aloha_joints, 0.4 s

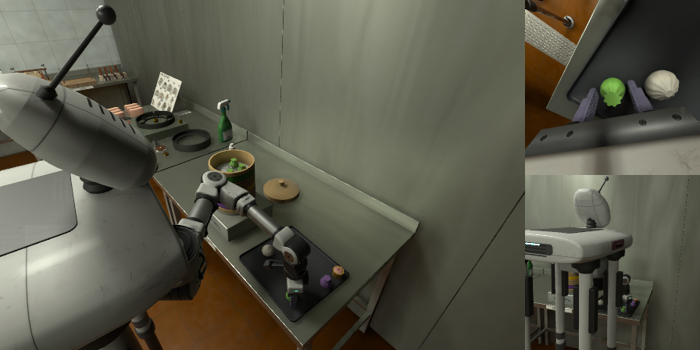R joints -56 92 103 135 98 79 -45, 570 -64 22, 0 0 -100, 57 82 0, 53. Torso joints 683. Base. Camera 189 -452 872, 46 69 -56, 83 -56 -1
[-0.973, 1.605, 1.792, 2.354, 1.705, 1.386, -0.779, 0.48, 0.683, 0.000, 0.000, 0.000]

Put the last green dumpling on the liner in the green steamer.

[-0.973, 1.605, 1.793, 2.354, 1.705, 1.386, -0.779, 0.37, 0.683, 0.000, 0.000, 0.000]
